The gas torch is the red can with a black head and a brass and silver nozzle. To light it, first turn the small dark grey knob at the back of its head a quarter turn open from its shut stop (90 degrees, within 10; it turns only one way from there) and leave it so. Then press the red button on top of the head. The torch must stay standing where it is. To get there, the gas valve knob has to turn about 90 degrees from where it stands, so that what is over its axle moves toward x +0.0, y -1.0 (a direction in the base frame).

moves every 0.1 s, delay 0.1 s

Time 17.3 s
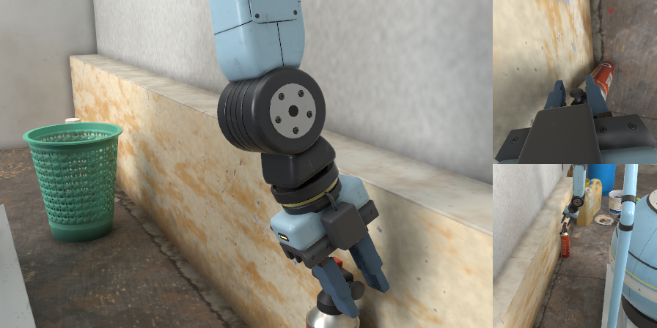C516 R533580389544590505421542454033e481420401

hold
hold
hold
hold
hold
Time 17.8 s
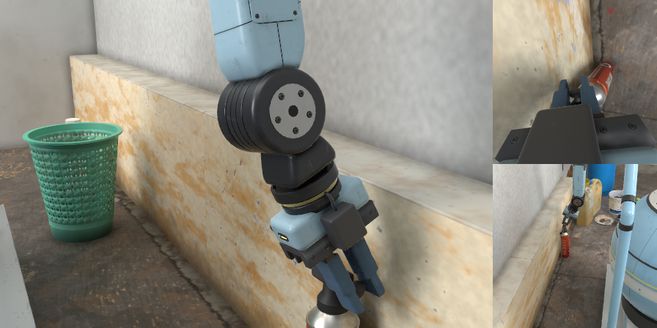C516 R533580389544590505421542454021e481420401

R500499500504500494500
R501499501507500487500e496511486
R501499500509500484500e495515481
R501499501510500484500
R501499501510500483500
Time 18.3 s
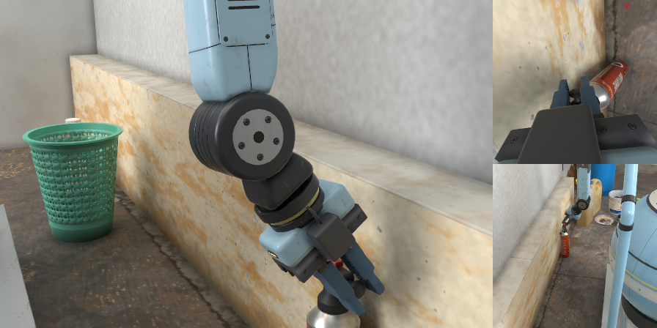C516 R533580389562577515432562461021e479425395

R501499501510500482500
R500499501510500483500
R500499501510499483500
R501499501510499483500e480533468
R500499501510500483500e478533467
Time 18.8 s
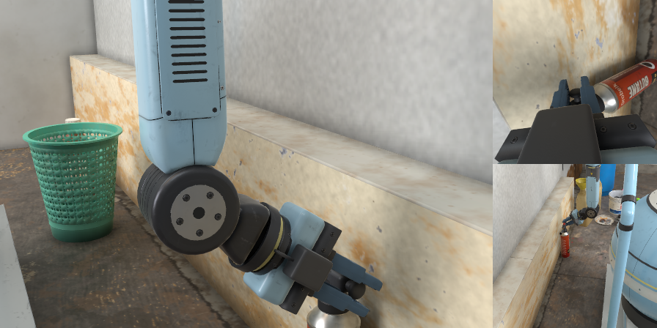C516 R534579390582550527456586474021e472439382

R500499501508500486500e481529479
R500499501506500490513
hold
R500499501501500499500
hold
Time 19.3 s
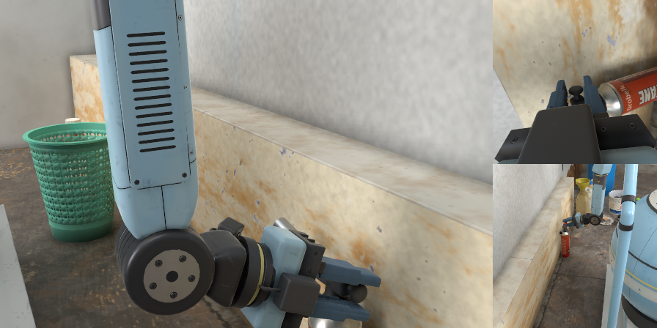C516 R534579390589534531470594483034e466448376

hold
hold
hold
hold
hold
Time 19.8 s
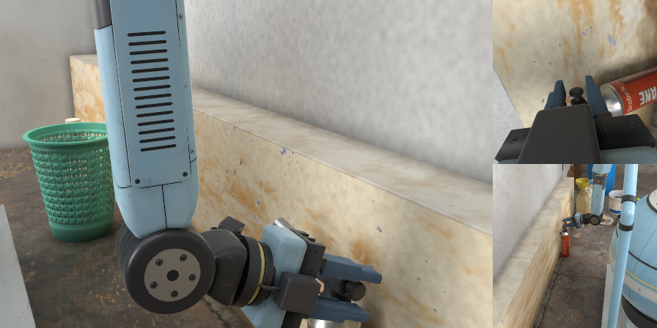C516 R534579390589534531470594483034e466448376

hold
hold
R500500499497500506500
R500500498493500512500
R500499497491500515500
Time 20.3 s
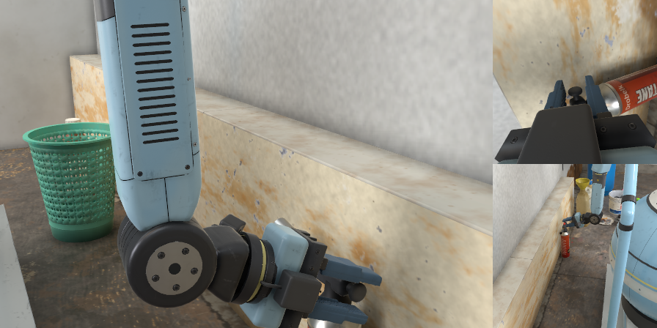C516 R534579389586543529462590478034e469444377

R498500497491500517500
R499500497490501518500
R500500498490501518500
R499500498490501518500
R499500499491500518500
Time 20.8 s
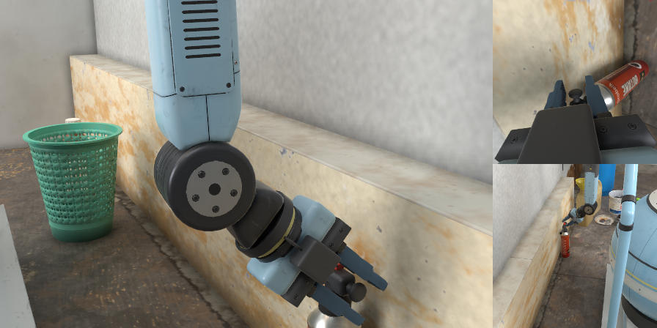C516 R533580388568571518437569465034e477428385

R499499500491500518500
R499499499490501517500
R500499500492501514500
R499499500494500510500
R500499500497500506500
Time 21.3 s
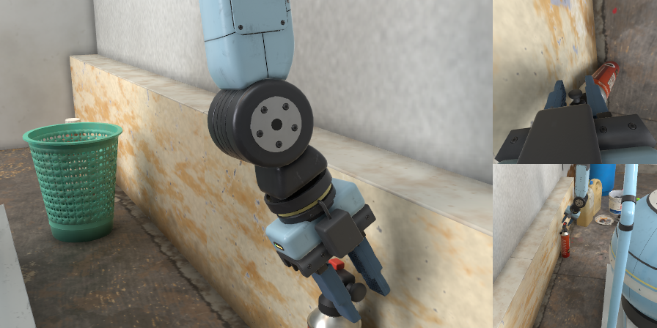C516 R533580387547588506421544457034e480420395

hold
R500499500
R500498500500500500466
hold
R500499500
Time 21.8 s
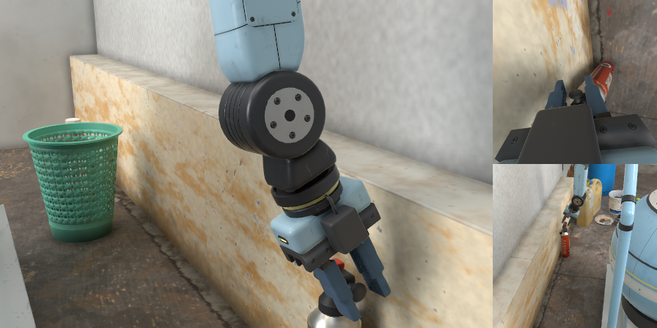C516 R533580387544589505420542457023e480420395

hold
hold
hold
R500500501503500494500
R500500501506500487500
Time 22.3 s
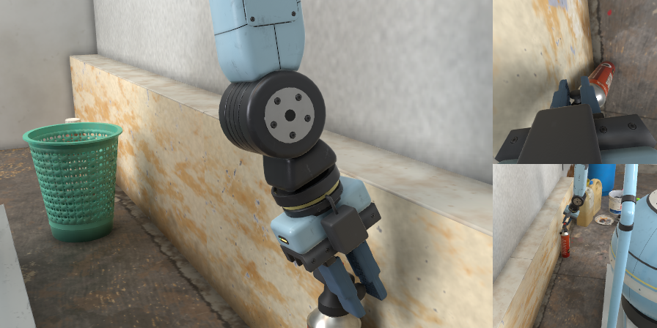C516 R533580388547588507422545458021e480420395

R500500501508500484500
R501500501509500483500
R502500500510500483500
R501500501510500483500
R501500501509500483500
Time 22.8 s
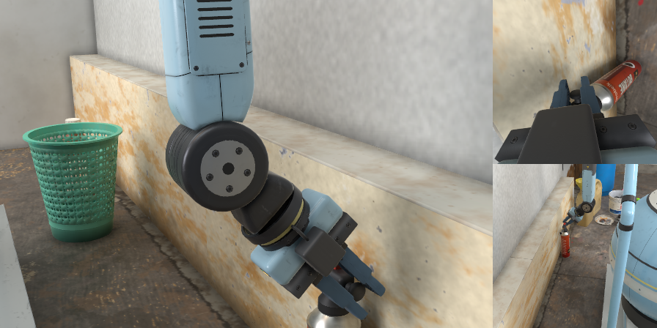C516 R534579388572567520440573468021e476430385

R501499501509500482500
R501499501510499482500
R500499500509499483500
R500499500507500487500
R500499501505500490513
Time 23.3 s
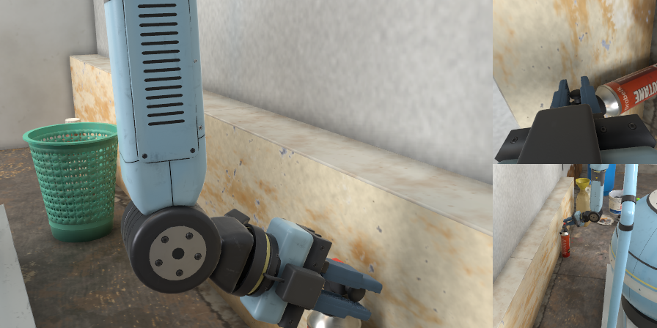C516 R534579388588538528466592481021e467446377

R500500501503500495500
hold
hold
hold
hold
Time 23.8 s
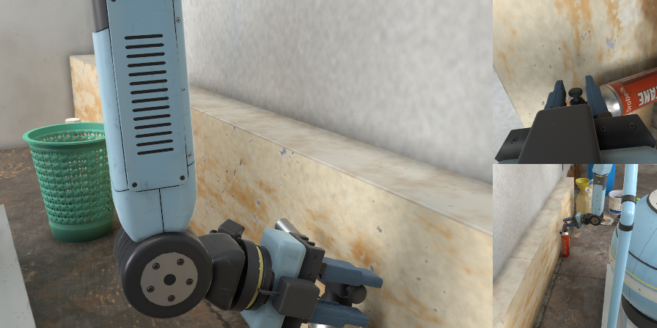C516 R534579388589534529470594484034e466449376

R500498500
hold
R501498499
hold
hold
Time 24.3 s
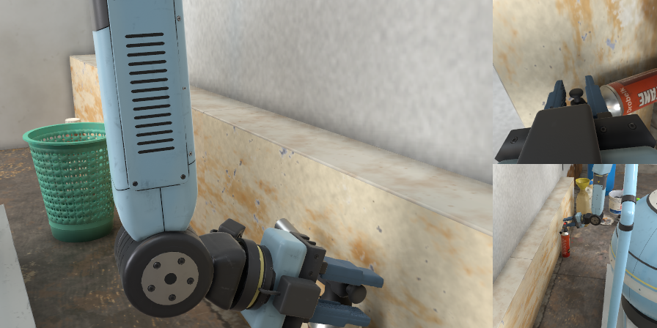C516 R534579388589534529470594484034e466449376

hold
R494495499497499503500
R488492498494498507500
R486488499491498510500
R487487501489497512466
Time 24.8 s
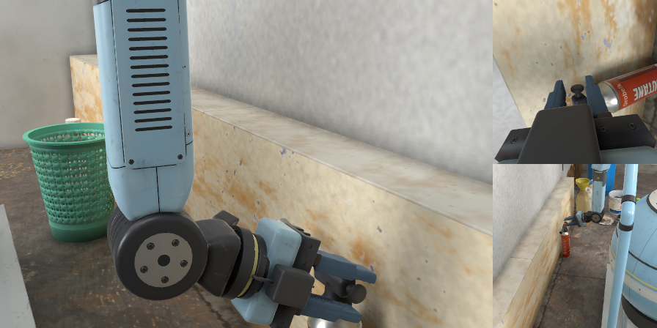C516 R530576387585544528462589476034e470440377

R490485504489497513500
R493485507489497513500
R497486509489497513500
R500487510489497513500
R502488511489497513500
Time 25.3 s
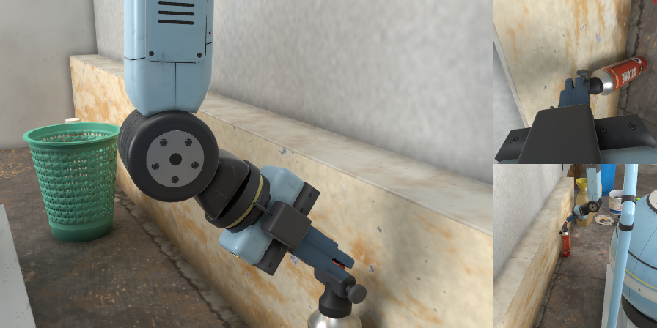C516 R527570391571567521446572457000e479419387

R503490511489497513500
R505493510489497513500
R506496509489497513500
R505499507490498511500
R504500504493498508500
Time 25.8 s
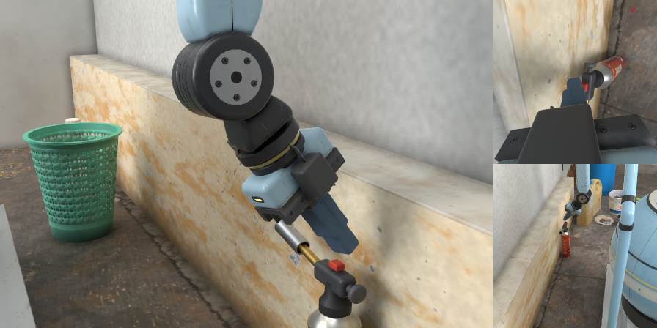C516 R529567396554584510435549442000e483408404

R502500501496499505500
hold
hold
hold
hold
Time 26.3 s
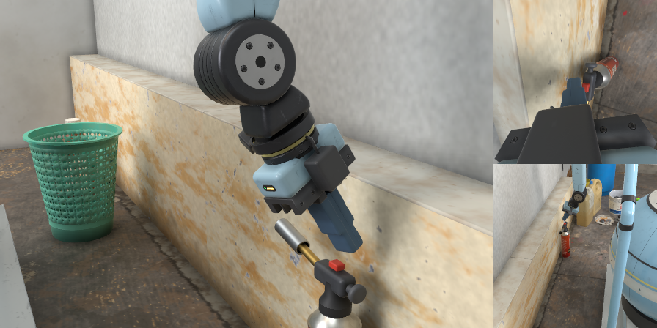C516 R530567396550586508433544439000e483408407

hold
R500500501
hold
hold
hold
R499504500
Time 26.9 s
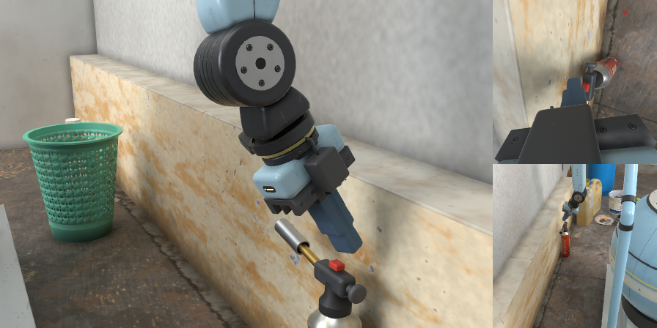C516 R530568396550586508433544439000e483408407

R499509501
R499509501
R500506500
R500505500
R500505500
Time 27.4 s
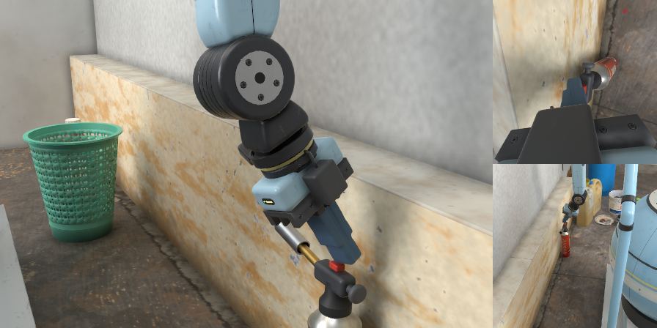C516 R529572396550586508434544439000e482412407

hold
hold
hold
R499492499
R498482499499500500540e503483500
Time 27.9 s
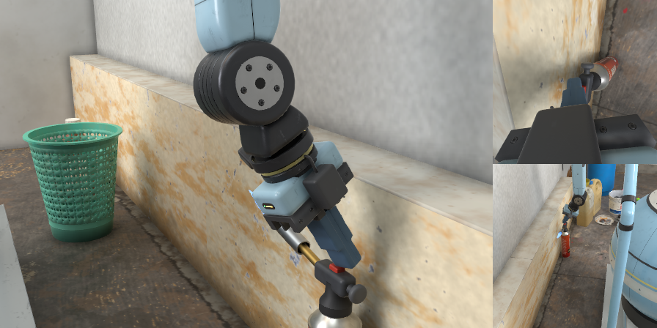C516 R529571396550586508434544439000e483411407

R496471496499500500540e504472499
R493463493500500500540
R489461489500500500540
R486464486500500500540
R483468482500500500540e500468486
